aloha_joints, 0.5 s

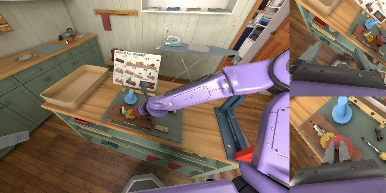R joints 140 22 43 126 55 34 77, 485 -18 127, 55 34 -76, 54 -84 2, 15. L joints 143 130 95 144 60 127 -22, 289 405 282, 65 -15 -74, 0 -98 19, 94. Torso joints 735. Base. Head -6 46. Camera 130 -8 593, 69 -8 -72, -11 -99 0
[2.487, 2.269, 1.663, 2.512, 1.051, 2.222, -0.382, 1.00, 2.444, 0.383, 0.746, 2.202, 0.962, 0.601, 1.349, 0.16, 0.735, 0.000, 0.000, 0.000, -0.108, 0.800]

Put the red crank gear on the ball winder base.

[2.488, 2.270, 1.663, 2.512, 1.052, 2.221, -0.383, 1.00, 2.379, 0.373, 0.759, 2.203, 0.842, 0.635, 1.429, 0.00, 0.735, 0.000, 0.000, 0.000, -0.107, 0.800]
